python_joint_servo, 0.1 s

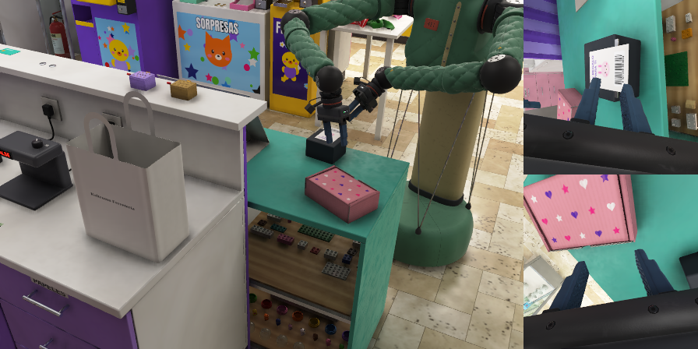R joints 86 22 -91 79 92 -72 65, 905 44 177, 4 26 -97, -15 -95 -26, 59. L joints 88 22 -114 128 18 -80 19, 635 -97 130, 76 -25 -60, -59 13 -80, 26. Torso joints 691. Base. Camera 2189 917 996, -62 -58 -53, -69 73 0
right.servo_j([1.496, 0.381, -1.595, 1.382, 1.613, -1.260, 1.143])
right.gripper.move(0.059)
left.servo_j([1.537, 0.381, -1.993, 2.226, 0.309, -1.394, 0.325])
left.gripper.move(0.026)
torso.move(0.691)
base.move(0.000, 0.000, 0.000)

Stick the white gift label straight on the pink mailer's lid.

right.servo_j([1.495, 0.381, -1.595, 1.382, 1.613, -1.259, 1.143])
left.servo_j([1.484, 0.360, -2.062, 2.221, 0.059, -1.481, 0.399])
torso.move(0.692)
